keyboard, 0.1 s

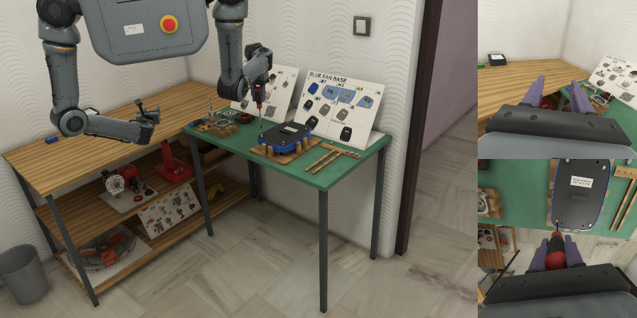R 15 667 1644, 1 100 0, 88 -1 -48, 30. L -465 662 1622, -6 6 100, 100 0 6, 50. Base. Camera 933, -6 51 86, 99 11 0

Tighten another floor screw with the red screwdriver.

R> x30
